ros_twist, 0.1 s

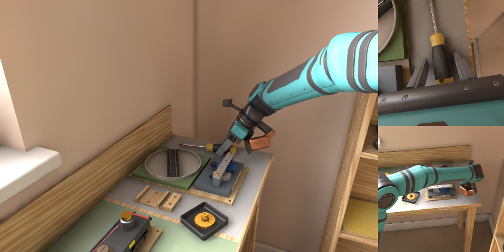R 556 -630 18, 55 3 -83, 5 -100 0, 52. Camera 338 214 494, 34 -84 -42, -93 -37 -1

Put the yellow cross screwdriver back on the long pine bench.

twist: {linear: {x: 0.000, y: 0.000, z: 0.060}, angular: {x: 0.00, y: 0.00, z: 0.00}}
gripper: {position: 0.052}
